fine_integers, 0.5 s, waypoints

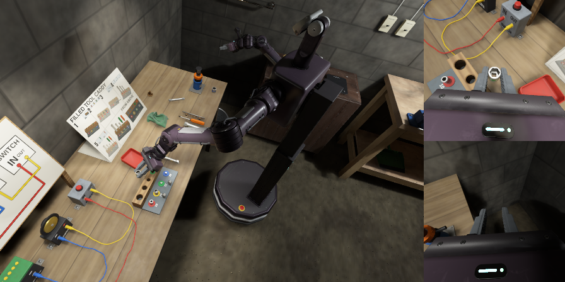R 643 -279 221, 83 3 -56, 3 -100 -1, 30. L 347 709 111, 23 71 -67, 95 -31 0, 23. Base. Camera -160 976 1100, 31 -52 -79, -76 -64 13
64286,-27947,22073,-27608,-311,-14594,3004,34710,70859,11116,-20200,-14680,-8974,2309,0,0,0

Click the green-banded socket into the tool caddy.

64250,-27936,22056,-27616,-318,-14589,3004,29578,66635,10662,-24928,-8859,-11081,0,2,-2,-1
